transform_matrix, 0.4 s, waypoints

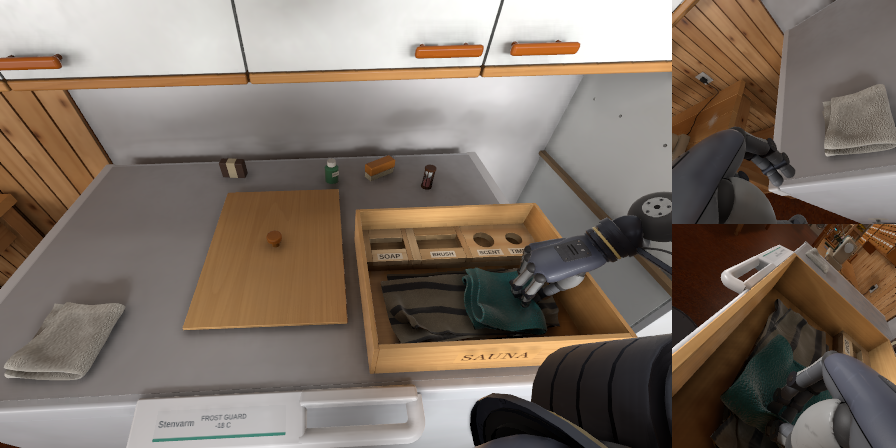R 230 -506 46, 4 8 -100, 41 91 9, 3, tips 18 39 124, 25 57 126, 6 56 126, -10 43 56, -22 42 51. L 426 387 176, 0 0 -100, -100 0 0, 36, tips 15 -22 124, 24 -73 126, 7 -72 125, -10 -40 66, -21 -40 59. Base. Head -27 45. Camera 117 -56 547, 63 -31 -71, -45 -89 -1
right matrix: -0.911 0.410 0.044 0.230 0.412 0.908 0.078 -0.506 -0.008 0.089 -0.996 0.046; gripper: 0.003; thumb: 0.018 0.039 0.124; index: 0.025 0.057 0.126; middle: 0.006 0.056 0.126; ring: -0.010 0.043 0.056; little: -0.022 0.042 0.051
left matrix: 0.001 -1.000 -0.001 0.426 -1.000 -0.001 0.004 0.387 -0.004 0.001 -1.000 0.176; gripper: 0.036; thumb: 0.015 -0.022 0.124; index: 0.024 -0.073 0.126; middle: 0.007 -0.072 0.125; ring: -0.010 -0.040 0.066; little: -0.021 -0.040 0.059
base: 0.000 0.000 0.000
head: -0.471 0.784

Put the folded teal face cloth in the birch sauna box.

right matrix: -0.911 0.411 0.023 0.225 0.412 0.911 0.039 -0.520 -0.005 0.045 -0.999 0.039; gripper: 0.000; thumb: 0.022 0.080 0.098; index: 0.019 0.033 0.114; middle: 0.004 0.032 0.112
left index: 0.024 -0.072 0.126; little: -0.022 -0.040 0.059
head: -0.470 0.784
